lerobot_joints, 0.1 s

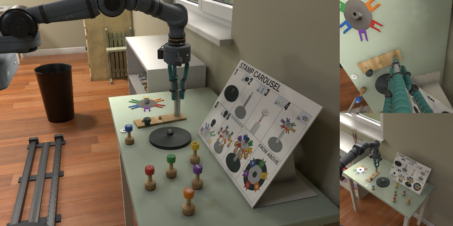R joints 2 -4 72 42 -22 78 -140, 729 19 99, 0 0 -100, 86 50 0, 24. Torso joints 821. Camera 406 -1123 570, 23 88 -42, 97 -25 -1
{"j1.pos": 1.6, "j2.pos": -4.3, "j3.pos": 71.6, "j4.pos": 42.1, "j5.pos": -22.2, "j6.pos": 78.1, "j7.pos": -139.6, "grip.pos": 18, "t1.pos": 821.3}

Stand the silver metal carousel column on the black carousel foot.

{"j1.pos": 2.4, "j2.pos": -4.6, "j3.pos": 67.9, "j4.pos": 45.3, "j5.pos": -22.4, "j6.pos": 78.6, "j7.pos": -140.3, "grip.pos": 0, "t1.pos": 821.5}
